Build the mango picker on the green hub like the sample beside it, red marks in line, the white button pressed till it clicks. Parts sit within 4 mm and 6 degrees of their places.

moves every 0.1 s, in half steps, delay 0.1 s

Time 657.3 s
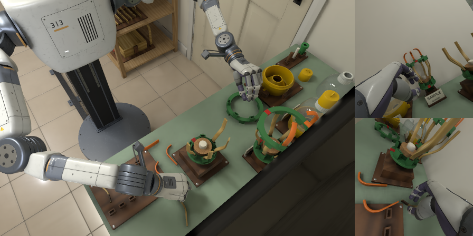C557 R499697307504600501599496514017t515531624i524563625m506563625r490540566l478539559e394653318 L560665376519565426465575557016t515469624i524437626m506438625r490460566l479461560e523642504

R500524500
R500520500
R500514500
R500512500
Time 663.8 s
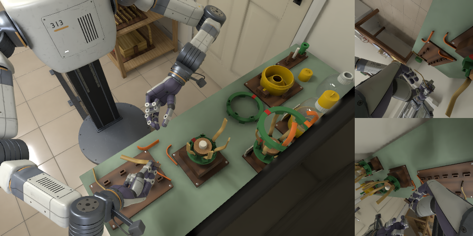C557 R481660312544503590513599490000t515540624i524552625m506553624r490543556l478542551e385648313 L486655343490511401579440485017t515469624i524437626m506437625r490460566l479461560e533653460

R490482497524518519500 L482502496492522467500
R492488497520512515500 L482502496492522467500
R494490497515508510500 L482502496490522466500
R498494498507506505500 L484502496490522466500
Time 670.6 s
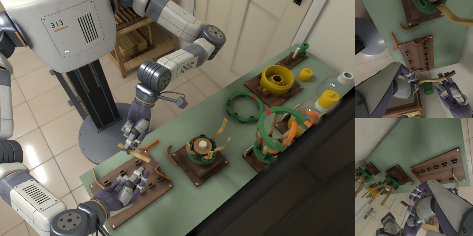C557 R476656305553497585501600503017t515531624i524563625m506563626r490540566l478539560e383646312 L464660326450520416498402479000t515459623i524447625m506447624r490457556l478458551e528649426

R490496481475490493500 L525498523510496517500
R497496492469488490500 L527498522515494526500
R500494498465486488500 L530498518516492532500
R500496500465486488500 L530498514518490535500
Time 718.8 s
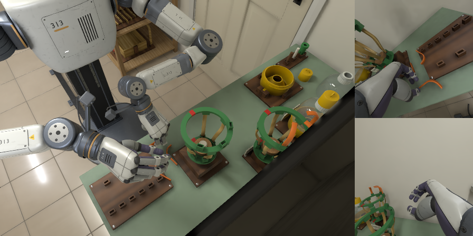C557 R491632307583552522546460421017t515531624i524562625m506563625r490541566l479539559e357620305 L480695351500600507432495573016t515469625i524437626m506437626r490460566l479461559e525652422

L499520506506482497500
L499522506506482497500e488508484
L499524504504486499500
L500520502502494498500
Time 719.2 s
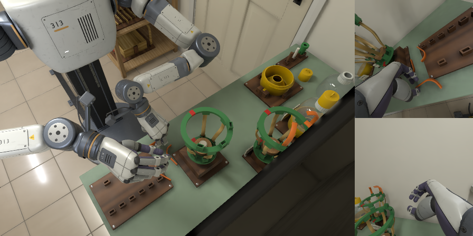C557 R491632307583552522546460421017t515531624i524562625m506563625r490541566l479539559e357620305 L480699352501599511424494565016t515469625i524437626m506437626r490460566l479461559e523654419

L500518502
L500512502
hold
hold
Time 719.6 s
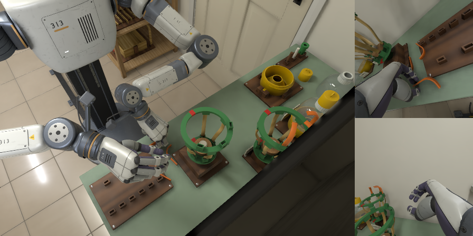C557 R491632307583552522546460421017t515531624i524562625m506563625r490541566l479539559e357620305 L480702353501599511423494564016t515469625i524437625m506437626r490460566l479461559e522655419

Lt500494500i500505500m500505500
hold
Lt500494500i500506500m500506500
Lt500495500i500506500m500506500
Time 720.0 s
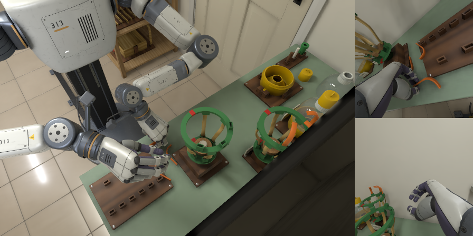C557 R491632307583552522546460421017t515531624i524562625m506563625r490541566l479539559e357620305 L480702353501599511423494564008t515464625i524441626m506441626r490460566l479461559e522655419

Lt500495500i500506500m500506500
Lt500495500i500506500m500506500
Lt501488496i499506498m500505497
Lt504466482i496516492m498515490r500500497l500500498
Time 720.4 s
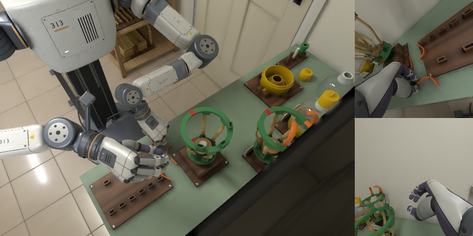C557 R491632307583552522546460421017t515531624i524562625m506563625r490541566l479539559e357620305 L480702353501599511423494564000t515462625i524446626m507446626r490460566l479461559e522655419

Lt509450463i493525484m497524482
Lt510448457i493528482m496527480r500500497l501500497
Lt510448458i492529482m494529479r500500497l501500497
Lt510449459r500500497
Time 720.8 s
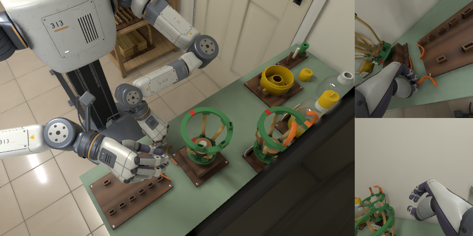C557 R491632307583552522546460421017t515531624i524562625m506563625r490541566l479539559e357620305 L480702353501599511423494564000t515458623i524446625m507446625r490460563l479461557e522655419

Li492530482r500500497l500500498
Lr500500497l500500498
hold
Lr500499497l500499498
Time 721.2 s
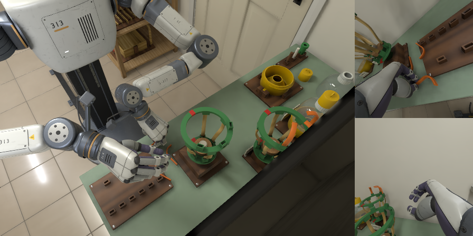C557 R491632307583552522546460421017t515531624i524562625m506563625r490541566l479539559e357620305 L480702353501599511423494564000t515458623i524446625m506446625r490460559l479461554e522655419

R494498497500502498500 L500498500
R483496490502502496500 L500492500
R464492479509504495500 L500480500m497530478r500499499l500499499
R442486468513506494500 L498464500
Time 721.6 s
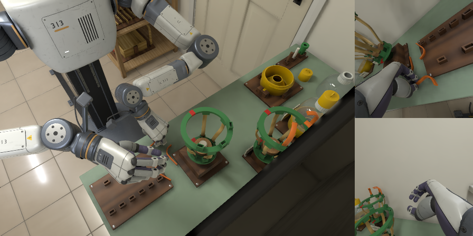C557 R487631305584550522544461419017t515531624i524562625m506563625r490541566l479539559e354621306 L480700353501599511423494564000t515458623i524446625m506446625r490459557l479459552e522655419

R419478457517508490500 L498452498499500504500
R403474451522508485500e400496526 L497444494498500512500r499499499l500499499
R397472451526508483500 L498444488499498520500
R401476455529508481500 L497450479498498528500
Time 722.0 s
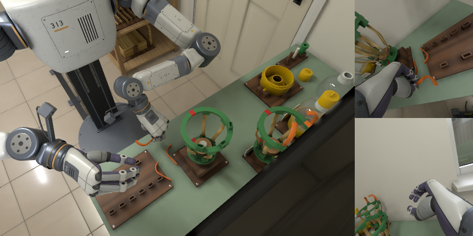C557 R470626296589539524536470412017t515531624i524562625m506563625r490541566l479539559e336621311 L479690352494599511424488564000t515458623i524446625m506446625r490458556l478458551e524652419

R410480462529506481500 L494456471498496534500
R421488472531502482500 L490456465495494538500e504492501
R430492479533500482500 L487452456495492540500
R439500488535498482500 L484446450495490538500
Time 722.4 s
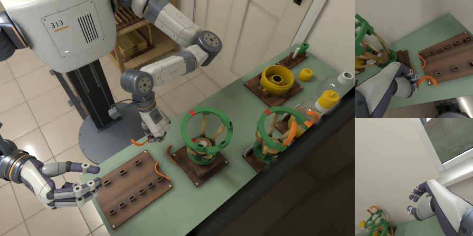C557 R453623291594522527531485406017t515531624i524562625m506563625r490541566l479539559e321622318 L476681345469595508426471561000t515458623i524446625m506446625r490458556l478458551e524650418

R445502491535498482500 L481438443493488537500
R444504493535496482500 L476432436491484537500
R448508495535496482500 L474428432491482537500
R452512498535496482500 L471424430489480535500
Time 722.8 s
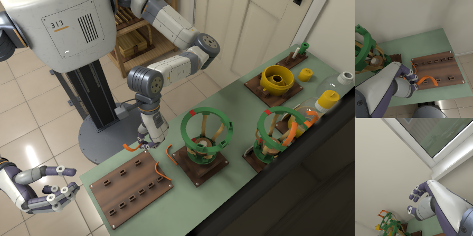C557 R442622289595503532532503405017t515531624i524562625m506563625r490541566l479539559e312623325 L471667332446584499430455556000t515458623i524446625m506446625r490458556l478458551e520649412

R463522503536494484500 L472426432490480531500
R473532509536494486500 L474432436489482527500
R486544514536492488500 L479444447491486521500e484476468
R497558522535490490500 L485460462492490513500e499466480
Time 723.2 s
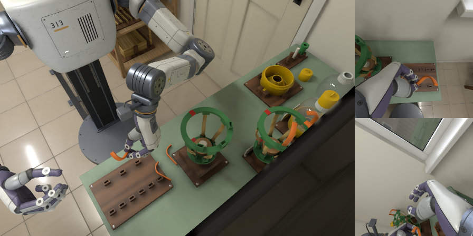C557 R437628291593485535537523410017t515531624i524562625m506563625r490541566l479539559e308625329 L465653319432572487433446551000t515458623i524446625m506446625r490458556l478458551e515646403

R509566527537490493500 L491476479495492507500t512450460i492530482r500499500e505468491
R518576531537490495500 L497490492
R524580533537490495500
R526582534537490497500
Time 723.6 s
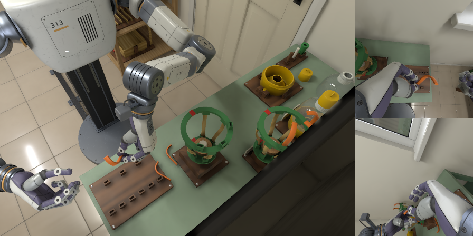C557 R439639296590473535544540420017t515531624i524562625m506563625r490541566l479539559e309629328 L464650316430569483433445550000t515458623i524446625m506446625r490457556l478458551e516642402

R530572534533492496500
R536554533527492497500
R541532529518494498500
R541510523510498499500
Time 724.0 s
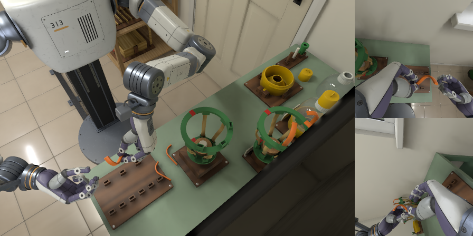C557 R446652303587463534550555433017t515531624i524562625m506563625r490541566l479539559e315640326 L464650316430569483433445550000t515458623i524446625m506446625r490457556l478458551e516642402

R536496519
R527492513
R515492506
hold
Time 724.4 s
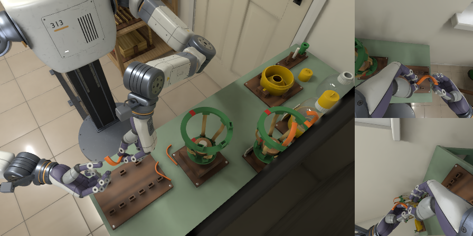C557 R451651306586462533550557434017t515531624i524562625m506563625r490541566l479539559e318646326 L464650316430569483433445550000t515458623i524446625m506446625r490457556l478458551e516642402

hold
Lt511450460i492531481
hold
R502498500500498502500
R506494501497494506500
R510492499493492509500
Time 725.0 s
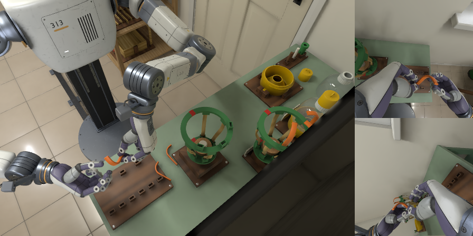C557 R452651306586462533550557434017t515531624i524562625m506563625r490541566l479539559e319646325 L464650316430569483433445550000t515458623i524446625m506446625r490457556l478458551e516642402

R512488500488490513500
R514486500488488515500
R514484498488488515500
R516484498488488515500
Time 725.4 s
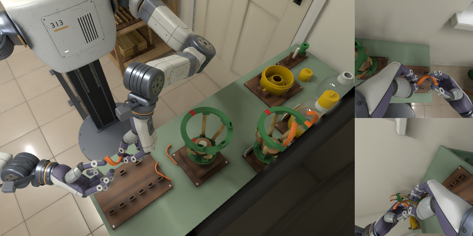C557 R455649306586473542550556434017t515531624i524562625m506563625r490541566l479539559e323630318 L464650316430569483433445550000t515458623i524446625m506446625r490457556l478458551e516642402

R520484501486488516500
R522486505488490513500
R521490509
R519496510498498504500
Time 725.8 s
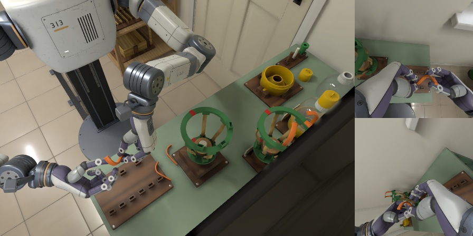C557 R458646307585484550550556433017t515531624i524562625m506563625r490541566l479539559e328619314 L464650316430569483433445550000t515458623i524446625m506446625r490457556l478458551e516642402

R515498508
R509498505
hold
hold
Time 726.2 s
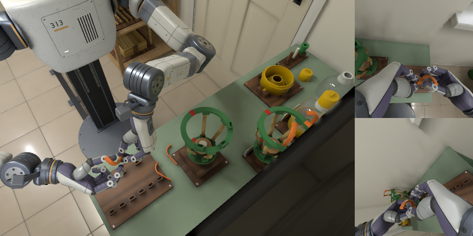C557 R461646308585485551549556433017t515531624i524562625m506563625r490541566l479539559e330619313 L464650316430569483433445550000t515458623i524446625m506446625r490457556l478458551e516642402

Rt500501500i500499500m500498500 Lt510450461m497531477
Rt500504500i500496500m500495500
hold
Ri500496500m500495500
Rt499503500i500496500m500495500
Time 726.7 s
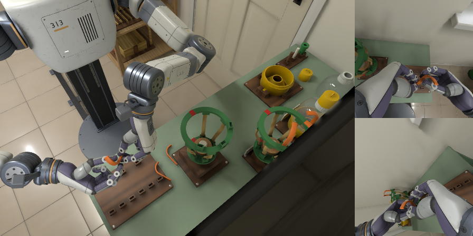C557 R461646308585485551549556433009t516534624i524558625m506558625r490541566l479539559e330619313 L464650316430569483433445550000t515458623i524446625m506446625r490457556l478458551e516642402

Ri500496500m500495500
Rt500503501i499496501m500495500
Rt500503500i499496500m500500499
Rt500504500i500495500m500500499
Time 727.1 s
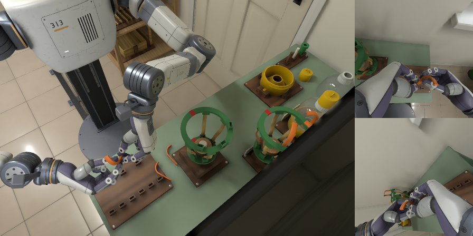C557 R461646308585485551549556433003t515536624i524555626m506554626r490541566l479539559e330619313 L464650316430569483433445550000t515458624i524446625m506446625r490457556l478458551e516642402

Rt500504499i500497499m500497499
Rt503526488i497487494m499485493r500500498l500501499
Rt507544472i493477487m498475485r500500497l501500498
Rt510552459i492472482m497471479l501500497
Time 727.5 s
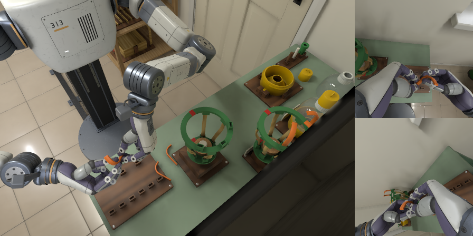C557 R461646308585485551549556433000t515540624i524552625m507553625r490541565l479539558e330619313 L464650316430569483433445550000t515458624i524446625m506446625r490457556l478458551e516642402

Rr500500497l501501497
Ri492472482r500500497l501501497
hold
Rt510550461i492471482r500500497l500500498
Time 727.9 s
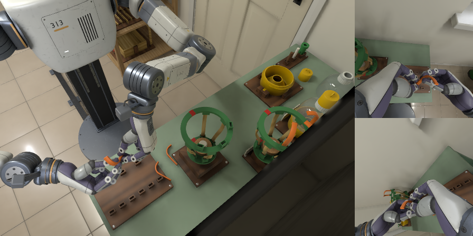C557 R461646308585485550549556433000t515541623i524552625m506553625r490541561l479540555e330619313 L464650316430569483433445550000t515458624i524446625m506446625r490457556l478458551e516642402

hold
Rr500501497l500500498 Lt507463479i495522489m498521487
Lt501490497i499505498m500506498
Lt500502500i500499500m500499500
Rm497471479r500501498l500501499 Lt500503500i501496500m500496500
Lt500507499i500494500m500493499r500500501l500500501
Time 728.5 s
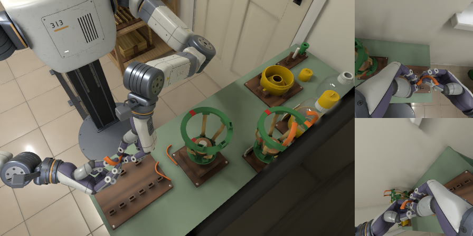C557 R461646308585485550549556433000t514541623i524552625m506553625r490541558l479540552e330619313 L464650316430569483433445550000t515460624i524445626m507446626r490457556l478458551e516642402

Lt500510499i500489499m499489499r500502503l501502503
Rr499501499l500501499 Lt500509500i500494500m500494500r500503504l501502506
Lt500504500m500498500r500501505l500501503
Li500501500r500501503l501502503
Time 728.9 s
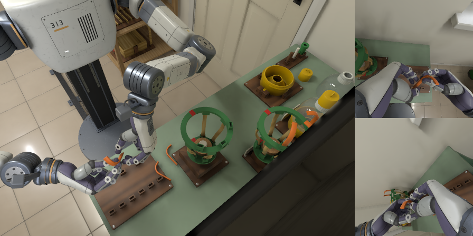C557 R461646308585485551549556433000t515541623i524552625m506552625r490542557l479541551e330619313 L464650316430569483433445550018t515469624i524436625m506436625r490459559l478460554e516642402

Lt500499501r500500502l501501503
Lr500500502
Lr500500502
L502498500t500499500r500500502l500500502
L508492503r500500502
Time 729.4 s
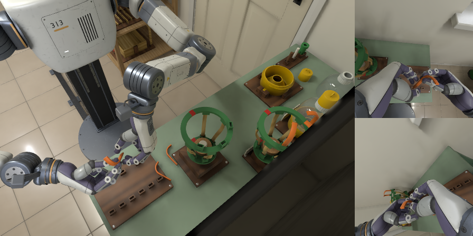C557 R461646308585485551549556433000t515541623i524552625m506552625r490543556l478541551e330619313 L464650316430569483433445550017t515470625i524437625m507437625r490460564l479461558e516642402

L515484506r500500502
R496500498 L525472511
R493502495 L533460522500502498500
R493500491496500499500e498488500 L533450543499502496500e515484510
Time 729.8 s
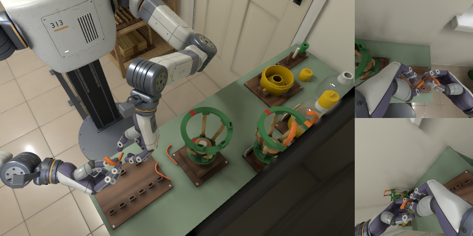C557 R461646308585485551549556433000t515541623i524552625m506552625r490543556l478541551e330619313 L466647317430569483433445550017t515469625i524437625m507437625r490460566l479461560e517641403

R499498492492498499500 L528446566497504492500e536478535
R517492494484498500500 L525448590495504489500e548472552
R537488497476498499500 L529452605494506485500e559458572
R558482501468496500500 L541462608492508481500e560460586
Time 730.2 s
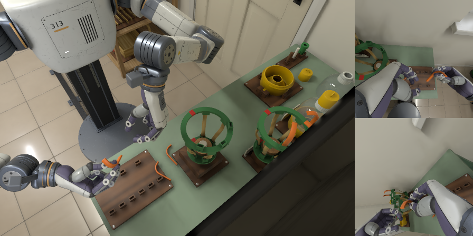C557 R461646306585488552550552431000t515541623i524552625m506552625r490543556l478541551e330617313 L473637329433572483431449552017t515469625i524437625m507437625r490460566l479461560e524636410

R572478507464496499500 L552474597493510479500e555472594
R579474510462496497500 L555486574494510483500
R583472515462496497500 L554494553496508485500
R587468517462498495500e575530483 L551498541496506487500
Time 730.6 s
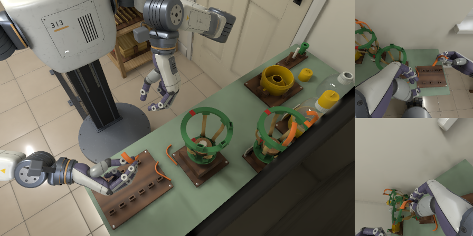C557 R476641308583502556553531421000t515541623i524552625m506552625r490543556l478541551e344620308 L483631349443580482429463559017t515469625i524437625m507437625r490460566l479461560e535630429

R592464520462498495500e580534486 L551498539496506487500
R595464526462500495500e590532489 L554500533494506487500
R599458529465500493500e592524494 L557500529494506487500
R603454531465502493500e601516499 L557500525496504487500
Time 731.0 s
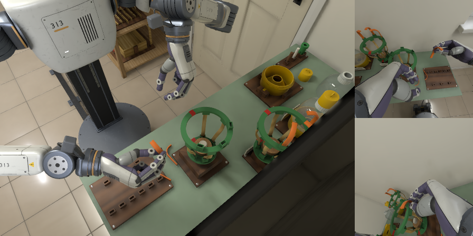C557 R494635312582514555555508417000t515541623i524552625m506552625r490543556l478541551e362625305 L494632356450584481428471563017t515469625i524437625m507437625r490460566l479461560e539631441

R605454532466504496500e606502504 L560498522496504487500
R607458534468504500500 L561502514495504489500
R605466534473504503500 L562500506495504489500
R593484530481504506500 L563500500495504489500
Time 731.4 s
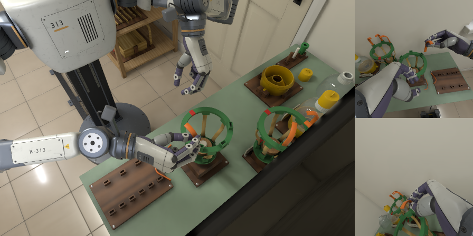C557 R512627317583523551554490416000t515541623i524552625m506552625r490543556l478541551e378624306 L505632360455587480428478566017t515469625i524437625m507437625r490460566l479461560e540631448

R572502521487504506500 L565500496495504489500
R547516512493502507500 L574500487495504489500
R525524507 L579498482495504489500
R510522501 L563498482497504492500
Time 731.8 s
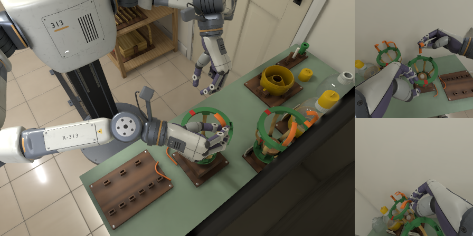C557 R528628322582532546553484417000t515541623i524552625m506552625r490543556l478541551e394621310 L520632358461590478429486569017t515469625i524437625m507437625r490460566l479461560e540631454

R502516500t511549461i492470481 L542498487497502494500
L519498492
hold
R500500500
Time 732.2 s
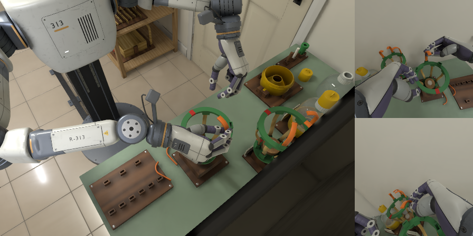C557 R529630322583532546553484417000t515541623i523552625m506552625r490543556l478541551e395623310 L528631356464591477430490570017t515469625i524437625m507437625r490460566l479461560e540631454

hold
hold
R500502500500502500500
R500502500498504500500
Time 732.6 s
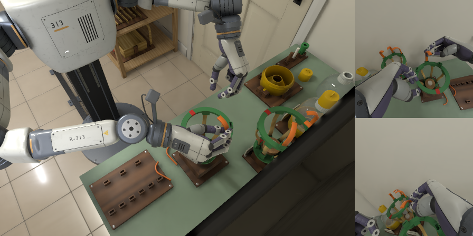C557 R529630322583532546553484417000t515541623i523552625m506552625r490543556l478541551e395624310 L528631356464591477429490570017t515469625i524437625m507437625r490460566l479461560e540631454

R500504502498506498500
R498504500498506498500
R498506500498506498500
R500508498498506498500
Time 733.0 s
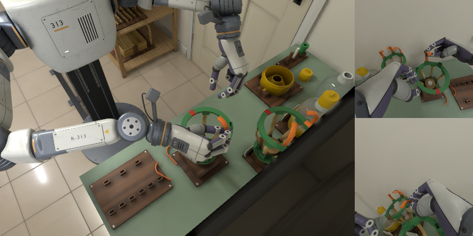C557 R529631322585532543550483415000t515541623i523552625m506552625r490543556l478541551e395627310 L528631356464591477429490570017t515469625i524437625m507437625r490460566l479461560e540631454

R500508500e502512502
R500508500e500504500
R500508500
R500512500
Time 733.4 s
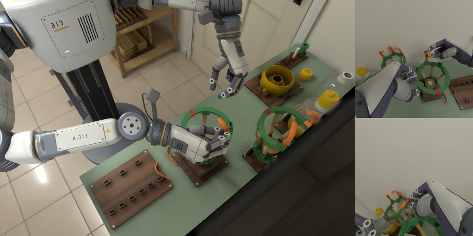C557 R529632322586531541548482414000t515541623i523552625m506552625r490543556l478541551e395629311 L528631356464591477429490570017t515469625i524437625m507437625r490460566l479461560e540631454

R500510500
R500512500
R500510502
R500512502
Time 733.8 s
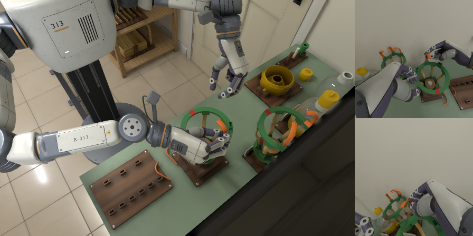C557 R529634322586531541548482414000t515541623i523552625m506552625r490543556l478541551e395631311 L528631356464591477429490570017t515469625i524437625m507437625r490460566l479461560e540631454

R500510500
R500508500
hold
hold
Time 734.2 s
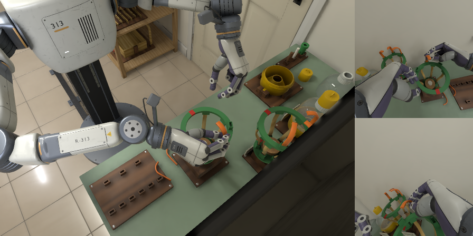C557 R529636322586531541548482414000t515541623i523552625m506552625r490543556l478541551e395633311 L528631356464591477429490570017t515469625i524437625m507437625r490460566l479461560e540631454

Rt506536479i495479489m498480487
Rt501509497i499495498m500495498
Rt500498500i500501500m500501500
Rt500497500i500504500m500503500
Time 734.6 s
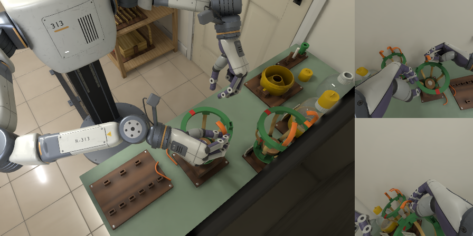C557 R529636322586531541548482414000t515539624i524553625m507553626r490543556l478541551e395633311 L528631356464591477429490570017t515469625i524437625m507437625r490460566l479461560e540631454

Rt500494500i500507500m500507500r500500501l500500501
Rt500492500i500510499m500510499r500499502l500499503
Rt500494501i500507500m500508500r500498506
Rm500503500r500499504l501498506
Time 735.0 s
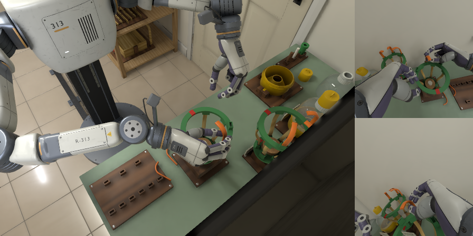C557 R529637322586531541548482414013t515533624i524561625m507561625r490542558l478541553e395633311 L528631356464591477429490570017t515469625i524437625m507437625r490460566l479461560e540631454

Rl500500504
Ri500499500r501498503l500500503
Rt500501500r501498504l500500502
hold
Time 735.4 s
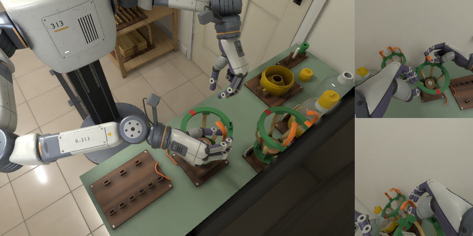C557 R529637322586531541548482414017t515531624i523562625m507563625r490540563l478540557e395633311 L528631356464591477429490570017t515469625i524437625m507437625r490460566l479461560e540631454

R498500498r500501503l501499502
R494498497
R489494495
R481484492
